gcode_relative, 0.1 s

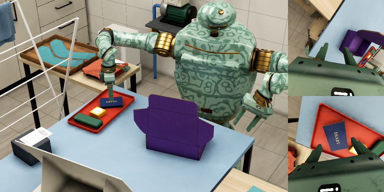R 364 -417 69, -1 0 -100, 87 49 -1, 93. L 505 239 152, 21 -41 -89, 21 -87 45, 49. Base. Camera 1925 470 1186, -77 -35 -54, -40 92 -2

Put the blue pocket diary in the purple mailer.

T1 G91 G1 X0.8 Y0.2 Z-9.6
